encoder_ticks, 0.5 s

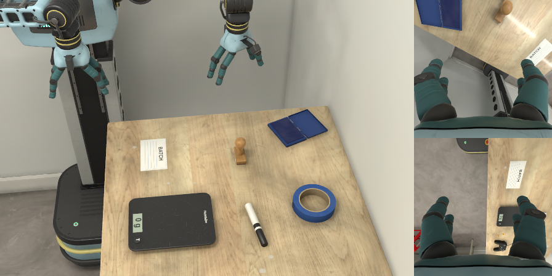R joints 113 1 -90 73 112 -97 -16, 434 73 287, 0 0 -100, 0 100 0, 112, tips 19 -66 131, 19 66 131, -19 66 131, -19 -66 131. L joints 29 127 -37 114 -60 76 -61, 316 490 219, 0 -1 -100, 49 -87 1, 112, tips 19 71 128, 19 -74 126, -19 -74 126, -19 74 126. Torso joints 749. Camera 1584 308 1179, -72 5 -69, 9 100 -2
3328,2055,1026,2881,3317,948,1866,112,19,-66,131,19,66,131,-19,66,131,-19,-66,131,2378,3497,1628,3350,1361,2910,1357,112,19,71,128,19,-74,126,-19,-74,126,-19,74,126,749

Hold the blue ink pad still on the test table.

3329,2056,1026,2882,3317,947,1866,112,19,-66,131,19,66,131,-19,66,131,-19,-66,131,2193,3371,1630,3080,1331,2836,1686,112,19,71,129,19,-70,129,-19,-70,129,-19,70,129,749
